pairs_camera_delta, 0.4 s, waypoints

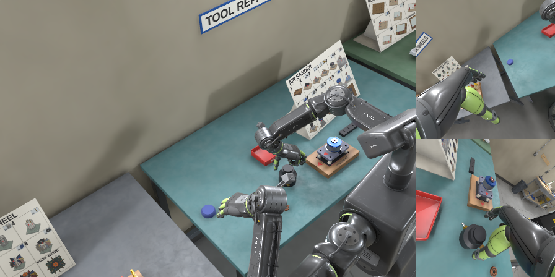R 325 105 1734, 10 72 69, 96 -24 12, 91, tips 15 -6 124, 23 98 125, 6 101 125, -10 40 66, -21 39 60. L 103 233 1218, 10 72 69, 72 43 -55, 96, tips 15 12 123, 21 -106 124, 4 -106 125, -13 -107 122, -28 -104 102. Base. Camera 2266, -10 -72 -69

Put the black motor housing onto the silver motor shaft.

R: position x=+2 y=+21 z=+21 rotation rx=+0.0 ry=-0.1 rz=+0.0 grip=-21 thumb thumb_x=+0 thumb_y=+13 thumb_z=+0 index index_x=+0 index_y=-10 index_z=+0 middle middle_x=+0 middle_y=-9 middle_z=+0 ring ring_x=+0 ring_y=+0 ring_z=+0 little little_x=+0 little_y=+0 little_z=+0 | L: position x=+0 y=+0 z=+0 thumb thumb_x=+0 thumb_y=+0 thumb_z=+0 | base forward=+0 left=+0 turn_left=+0.0
